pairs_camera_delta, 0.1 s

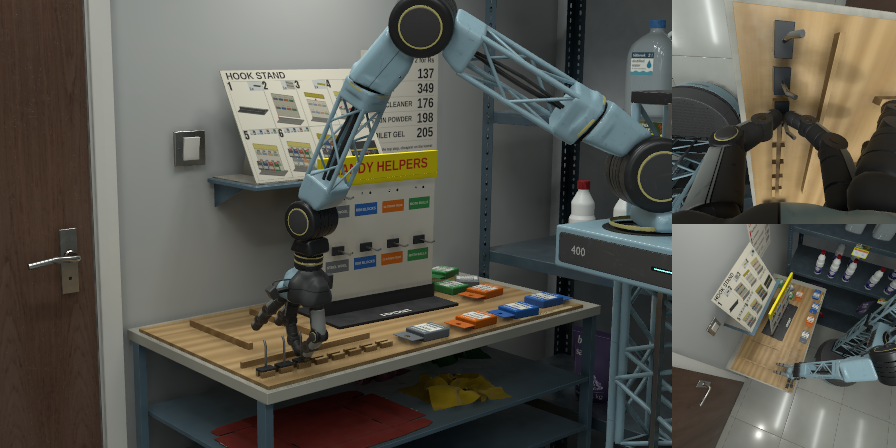R -71 256 2052, -8 96 26, -63 -25 73, 1, tips 0 -14 176, 30 123 158, 0 10 178, -30 123 158. Base. Camera 658, 0 -98 -17

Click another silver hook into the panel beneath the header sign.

position x=+0 y=-2 z=+0 grip=-1 thumb thumb_x=+0 thumb_y=+8 thumb_z=-5 index index_x=+0 index_y=-8 index_z=+6 middle middle_x=+0 middle_y=-14 middle_z=-7 ring ring_x=+0 ring_y=-8 ring_z=+6 | base forward=+0 left=+0 turn_left=+0.0
